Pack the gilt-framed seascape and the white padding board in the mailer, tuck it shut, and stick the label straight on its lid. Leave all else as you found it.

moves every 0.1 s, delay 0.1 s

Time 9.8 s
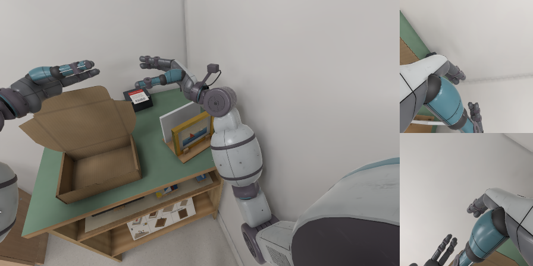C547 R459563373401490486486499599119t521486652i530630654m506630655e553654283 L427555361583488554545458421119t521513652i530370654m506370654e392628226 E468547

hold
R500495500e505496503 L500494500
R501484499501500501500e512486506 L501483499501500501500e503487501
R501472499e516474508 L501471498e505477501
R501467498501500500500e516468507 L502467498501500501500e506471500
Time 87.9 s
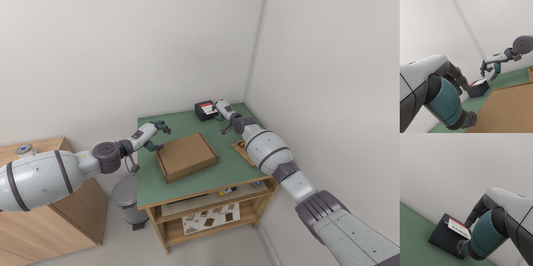C542 R524647458471571564470430564018t522531653i523585655m508554593e592628302 L461636388541575552465565433051t521478653i530407655m506407655e349585267 E497542

hold
hold
hold
R495502510t500503500i500497500
R490505520t500505500i501495500
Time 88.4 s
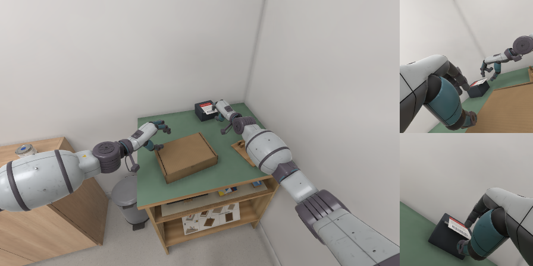C542 R524647458471571564470430564018t522531653i523585655m508554593e592627302 L461636388541575552465565433051t521478653i530407655m506407655e349585267 E497542

R489504523501500500500
R492505518t500504500i501495500
R496503510t500503500i500495500
Ri500495500
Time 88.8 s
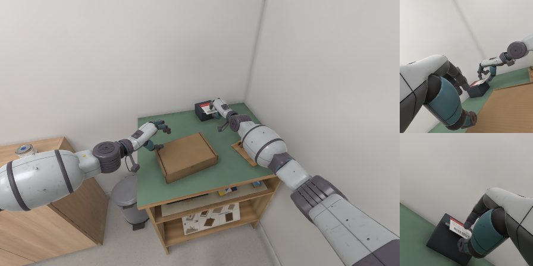C542 R521650466471571564470429564011t522536653i524580655m508554593e589620311 L461636388541575552465565433051t521478653i530407655m506407655e349585267 E497542

Rt499503500i500495500
Rt499503500i500495500
Rt500503500i501495500
Rt500504500i501495500
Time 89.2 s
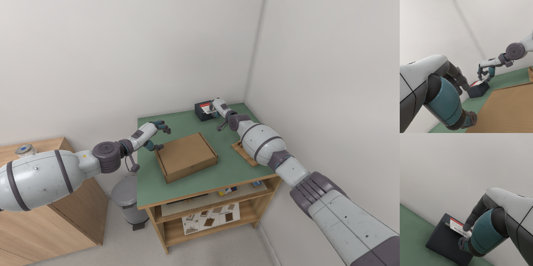C542 R520649467471571565470429564005t521539653i524574655m508554593e588619312 L461636388541575552465565433051t521478653i530407655m506407655e349585267 E497542

Rt500504500i501495500
Rt500504500i500495500
Rt500504500
R500500500t500504500i500500499
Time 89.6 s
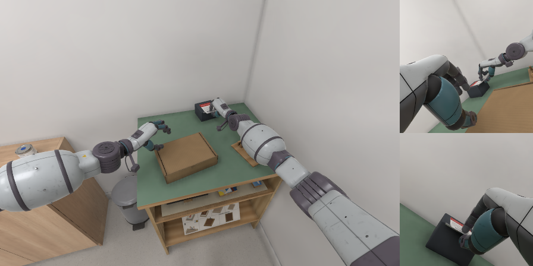C542 R520649467471571565470429564000t521543653i525569655m508554593e588619312 L461636388541575552465565433051t521478653i530407655m506407655e349585267 E497542

Rt500505500
Rt500501499i500497499
Rt500504499i501492499m500500499
Rt501507497i502488497m500499496 L500500501
